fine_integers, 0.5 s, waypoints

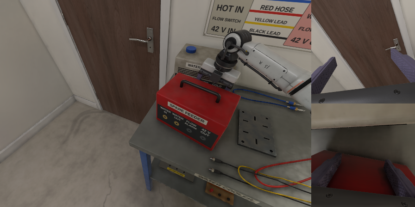R 589 -263 929, 7 12 -99, -65 -75 -14, 100. L 428 287 1394, 98 -13 -16, -17 -93 -32, 128. Base. Head -5 46. Camera 155 -10 1364, 69 -5 -72, -8 -100 0
58937,-26274,92905,-28127,10486,-404,10004,42828,28679,139418,-22370,5194,-19542,12800,0,0,0,-795,8006

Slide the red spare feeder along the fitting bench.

55582,-22141,92798,-28287,9745,101,10008,42810,28706,139434,-22365,5182,-19559,12800,-12,8,0,-795,8005
